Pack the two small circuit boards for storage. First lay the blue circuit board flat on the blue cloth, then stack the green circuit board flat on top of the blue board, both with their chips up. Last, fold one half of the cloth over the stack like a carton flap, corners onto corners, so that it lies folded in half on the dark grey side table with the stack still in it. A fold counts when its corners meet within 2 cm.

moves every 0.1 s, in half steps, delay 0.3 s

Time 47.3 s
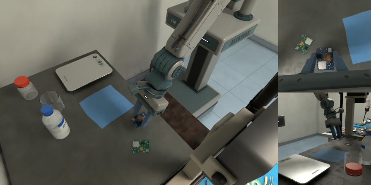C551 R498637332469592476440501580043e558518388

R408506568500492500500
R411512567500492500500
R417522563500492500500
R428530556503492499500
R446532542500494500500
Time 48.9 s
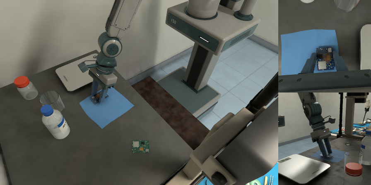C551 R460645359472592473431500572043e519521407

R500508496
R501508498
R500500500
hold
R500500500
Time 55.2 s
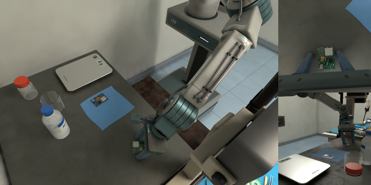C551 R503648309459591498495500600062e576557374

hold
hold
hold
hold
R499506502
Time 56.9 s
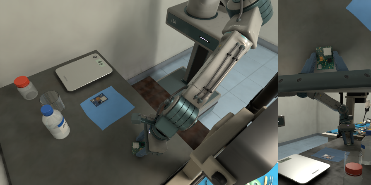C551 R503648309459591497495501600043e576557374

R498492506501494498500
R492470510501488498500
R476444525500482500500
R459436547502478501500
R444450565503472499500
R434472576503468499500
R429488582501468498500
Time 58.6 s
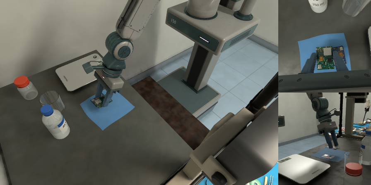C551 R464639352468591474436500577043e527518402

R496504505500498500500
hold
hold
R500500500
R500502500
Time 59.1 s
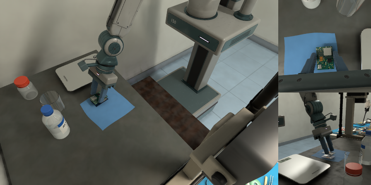C551 R460641356470591472431500572043e520519408

R500506500
R500510500
R500510500
R500510500
R500510500
R502510501
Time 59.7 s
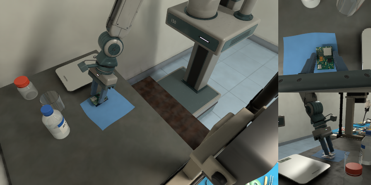C551 R460643356470591472431500573043e520520407

R501510503
R499510502
R500508500
R500506500
R500506500
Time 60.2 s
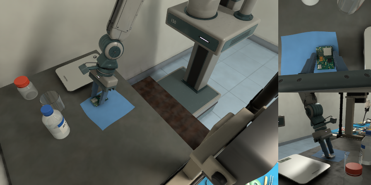C551 R460646357470591472431500573043e518522407

R500508500
R500500500
hold
hold
hold
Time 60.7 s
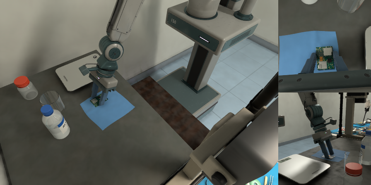C551 R460646357470591472431500573043e518523407

hold
hold
hold
hold
R500500500500500500514
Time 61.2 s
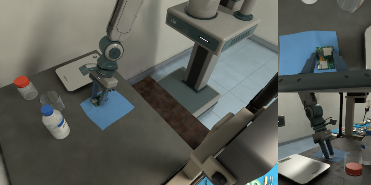C551 R460646357470591472431500573043e518522407

R500496500500500500505
R500488500
R500476500500500500504
R504464506
R509458510
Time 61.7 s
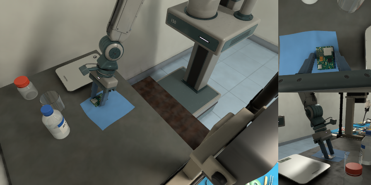C551 R460646357470591472431500573048e518522407

R509470510
R505488504
hold
hold
hold
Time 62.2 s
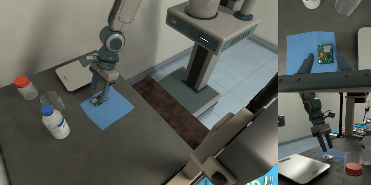C551 R462638358470591472431500572055e521516409

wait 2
R510500489503500497496
R524500475507500492487
R542500456511500487500
R554500447514502484488
R561504439518502481500
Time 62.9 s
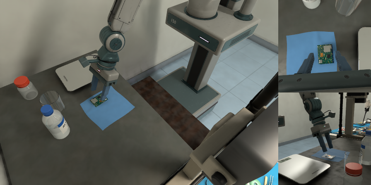C551 R463639357472592473431500572042e524517406

R565510439521502478500
R560518443520500480500
R550526452517500483500
R536528466510500489500
R522524480507500492497
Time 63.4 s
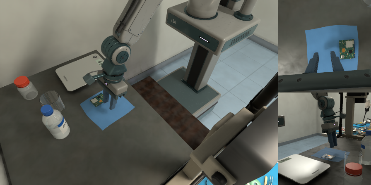C551 R477640343487598487432500573030e535525393

R510514491
hold
hold
R500498500
hold
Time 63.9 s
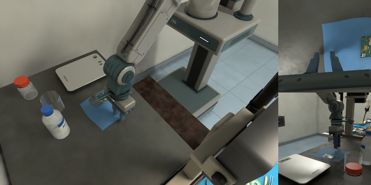C551 R484646337495600495431500573027e536533389

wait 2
R497506501
R496516500
R496522500
R498520499
R500514500
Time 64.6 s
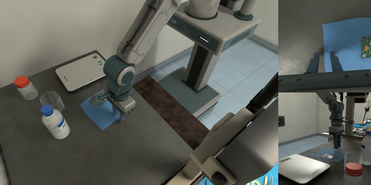C551 R484646337495600495432500573027e536533389

R499512502
R497510503501500498497
R496508505
R493508508500500500490
R492506510
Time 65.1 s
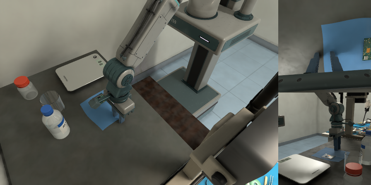C551 R483648337494600495432500573027e535535388

R492506510500500500492
R492506510
R495508509500500500495
R495506509
R495506507
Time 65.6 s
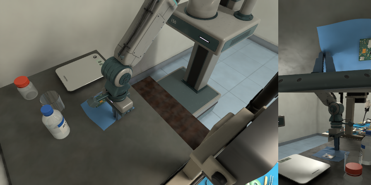C551 R482648338495600495432500573005e534534389

hold
R499508504
hold
hold
R499506504
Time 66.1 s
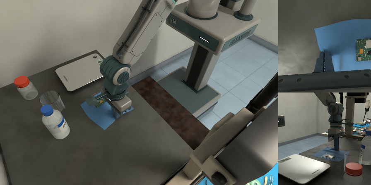C551 R481648339495600495432500573002e534534390

hold
hold
hold
hold
hold
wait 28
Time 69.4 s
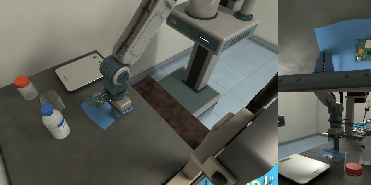C551 R481648339495600495432500573002e533534390

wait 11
R497488507496500494500
R494468511489500490500
R487448519484500486500
R483442523481500482500
R476448531480500480500
R468458539480500478500
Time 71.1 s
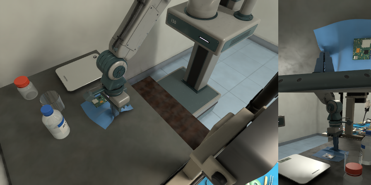C551 R480642341500599489432508573002e529528395

R464474544480500480500
R463488548478500479500
R462504550478500479500
R460518549480500480500
R464532544483500483500
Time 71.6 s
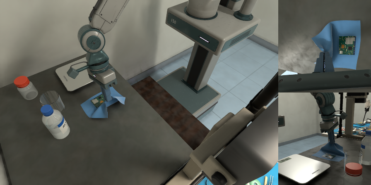C551 R472633351517595472435532569002e514522411

R469542538484500486500
R478544530
R484540520
R493524508
R497510503500500500500
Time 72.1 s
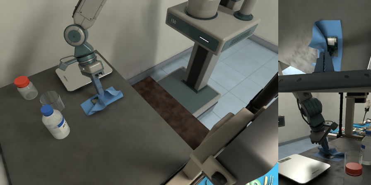C551 R462640361529587459441550563002e499532424

R499500502
hold
hold
hold
hold
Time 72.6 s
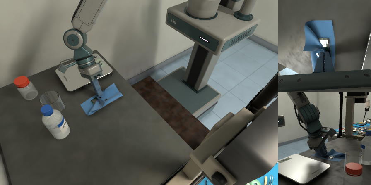C551 R461643362529587459441550563002e498534424

hold
hold
hold
hold
hold
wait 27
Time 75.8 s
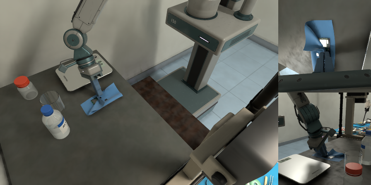C551 R461643362529587459441550563002e498534424

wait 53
R501496498495502496500
R500490496488502493500
R498482493480504490500
R500478489474506488500
R500478487471508485500
R500480487470508483500
R500482489469510480500
R502484490471512481500
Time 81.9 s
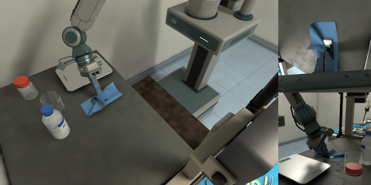C551 R461640361533579449446560559002e495535430

R501486492471512481500e479530539
R501488492471512481500
R499490491474512484500
R498492493480510486500
R500492496486506491500
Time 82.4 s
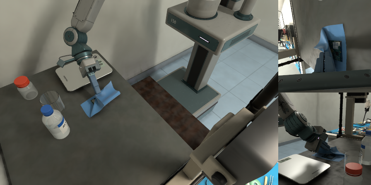C551 R461635358538556427463582543002e488543443

R501496498491502495500
R501498498494502498500
R500500500
hold
hold
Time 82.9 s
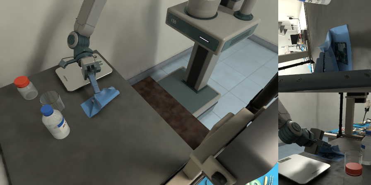C551 R461633357538542418473590533002e485548447

hold
hold
hold
hold
hold
